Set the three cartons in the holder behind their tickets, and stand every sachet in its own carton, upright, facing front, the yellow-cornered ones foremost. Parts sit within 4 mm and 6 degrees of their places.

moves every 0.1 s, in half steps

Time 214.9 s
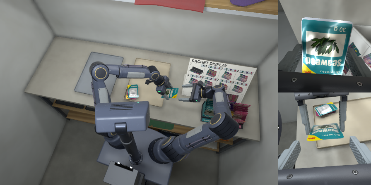C562 R551770395419552527532501595089e578695317 L536783400550585483531500595079e435704395

hold
hold
R482510503
R466518509500500498500
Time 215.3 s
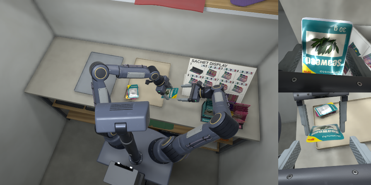C562 R549772396419552527532500595089e578696318 L536783400550585483531500595079e435704395

R462520511
R470516509
R478512505
R484506504500500500488
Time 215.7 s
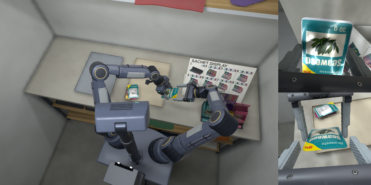C562 R543775398419553527532500595089e579696321 L536783400550585483532500595079e435704395

R490502500
hold
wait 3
L498500500500500500513
hold
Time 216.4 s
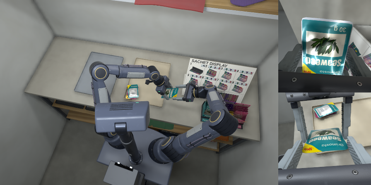C562 R542776398419553527532500595079e579696321 L536783400550585483532500595079e435704395

hold
hold
L498498498
hold
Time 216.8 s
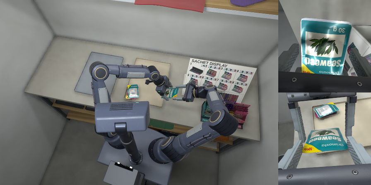C562 R542776398419553527532500595079e579696321 L536783400550585483532500595092e435704395

R502496498 L496494498
R522484491502498498500 L484474502
R544468483502496494500 L468456507500496502500
R561456476511490482500 L446468512492478512500
